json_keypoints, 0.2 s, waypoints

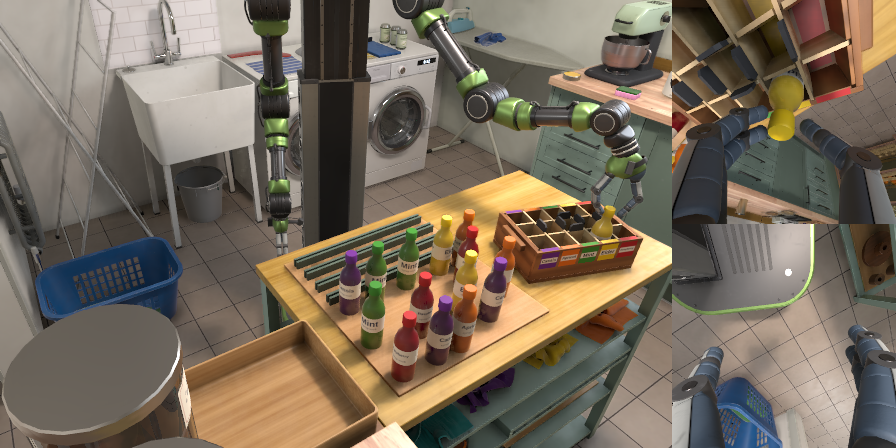R 99 -224 573, 9 0 -100, 100 -1 9, 126, tips 0 -75 146, 12 74 147, -12 74 147. L 676 600 1036, 24 -19 -95, 45 89 -7, 33, tips 0 26 146, 12 -25 147, -12 -24 146. Base. Camera 1658 -284 1731, -82 14 -56, 16 99 1
{"right": {"points": [88.0, -223.4, 692.6, 26.3, -223.2, 566.4, 171.7, -224.6, 579.8], "thumb": [0.0, -74.9, 145.6], "index": [11.5, 73.7, 146.7], "middle": [-11.5, 73.7, 146.7]}, "left": {"points": [646.8, 623.0, 1149.8, 688.0, 623.7, 1034.1, 664.4, 576.4, 1037.5], "thumb": [0.0, 25.5, 145.6], "index": [11.5, -24.7, 146.8], "middle": [-11.5, -24.3, 146.2]}, "base": [0.0, 0.0, 0.000]}

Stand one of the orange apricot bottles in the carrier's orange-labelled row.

{"right": {"points": [88.1, -223.3, 692.7, 26.4, -223.2, 566.5, 171.9, -224.6, 579.9], "index": [11.5, 73.6, 146.8], "middle": [-11.5, 73.6, 146.8]}, "left": {"points": [648.9, 616.8, 1170.6, 689.7, 618.4, 1054.6, 665.5, 570.1, 1058.0], "thumb": [0.0, 26.5, 145.6], "index": [11.5, -25.2, 146.7], "middle": [-11.5, -25.4, 146.2]}}
